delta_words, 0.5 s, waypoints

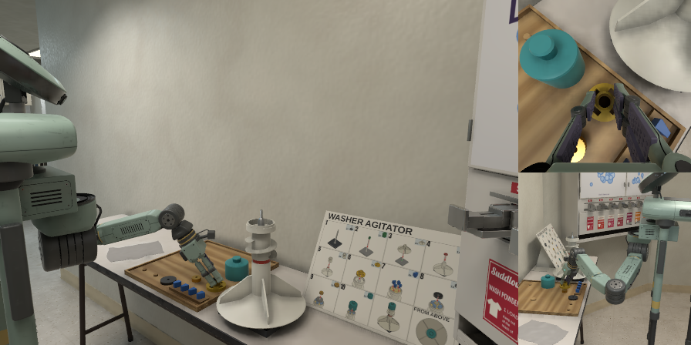R -146 515 1070, 54 84 2, 3 0 -100, 28. Base. Camera 1305, 0 16 99, 100 0 0

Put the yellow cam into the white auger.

R right 55 up 182 near 43 tipaway 0 close 7
